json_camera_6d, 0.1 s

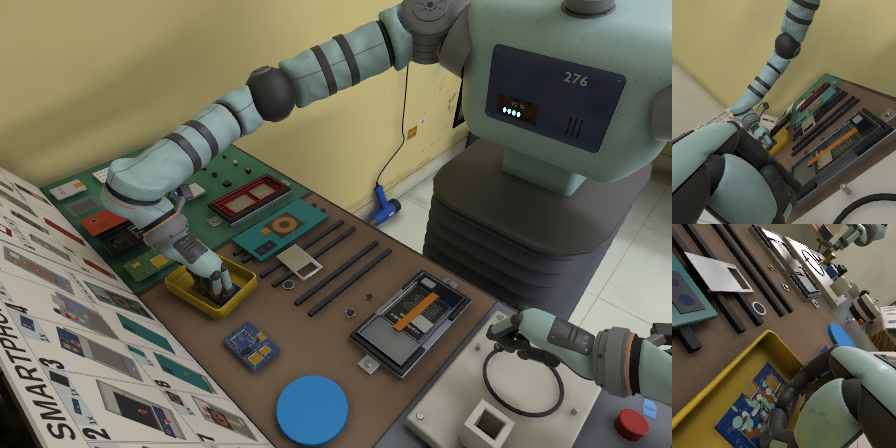R -194 112 694, 1 78 63, 84 33 -42, 0, tips 15 30 90, 16 48 92, 5 38 53. L 202 151 532, -34 50 79, 75 66 -9, 0, tips 18 -37 67, 15 -40 105, 5 -37 62. Base. Camera 537, 1 -77 -64
{"right": {"position": [-0.194, 0.112, 0.694], "rotation": [0.540, -0.537, 0.649, 0.842, 0.333, -0.425], "gripper": 0.000, "thumb": [0.015, 0.030, 0.090], "index": [0.016, 0.048, 0.092], "middle": [0.005, 0.038, 0.053]}, "left": {"position": [0.202, 0.151, 0.532], "rotation": [0.568, -0.563, 0.600, 0.748, 0.658, -0.091], "gripper": 0.000, "thumb": [0.018, -0.037, 0.067], "index": [0.015, -0.040, 0.105], "middle": [0.005, -0.037, 0.062]}, "base": [0.000, 0.000, 0.000]}

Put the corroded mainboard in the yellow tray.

{"right": {"position": [-0.194, 0.112, 0.694], "rotation": [0.540, -0.536, 0.649, 0.842, 0.333, -0.425], "gripper": 0.004, "thumb": [0.015, 0.027, 0.091], "index": [0.015, 0.050, 0.092], "middle": [0.005, 0.038, 0.053]}, "left": {"position": [0.202, 0.151, 0.532], "rotation": [0.568, -0.563, 0.600, 0.748, 0.658, -0.091], "gripper": 0.000, "thumb": [0.018, -0.037, 0.067], "index": [0.014, -0.040, 0.104], "middle": [0.005, -0.037, 0.063]}, "base": [0.000, 0.000, 0.000]}
